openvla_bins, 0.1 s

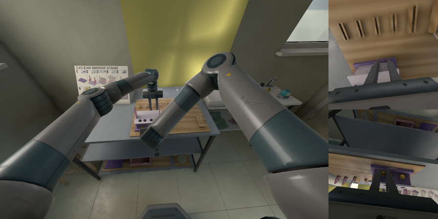R -61 119 678, -6 5 100, -100 5 -6, 17. L -72 18 783, 2 86 50, 100 -5 5, 30. Base. Head -3 42. Camera 591, 0 -74 -67

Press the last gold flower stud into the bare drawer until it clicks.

128 126 129 128 128 128 0 128 128 128 128 128 128 59 128 128 128 128 128
